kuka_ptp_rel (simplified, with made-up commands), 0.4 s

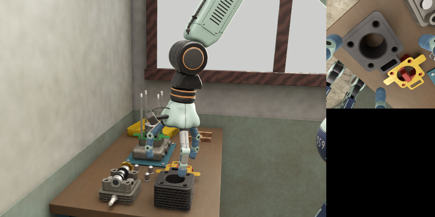R joints -12 41 102 -5 26 93, 507 111 109, 10 1 -100, 23 -97 2, 113, tips 0 -65 146, 56 32 147, -56 32 147. Torso joints 299. Base. Camera 520 792 411, 2 -97 -25, -100 -3 1

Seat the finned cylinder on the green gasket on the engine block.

PTP_REL {A1 -0.59, A2 3.93, A3 -6.34, A4 1.36, A5 7.53, A6 1.83}
GRIP(113.5)
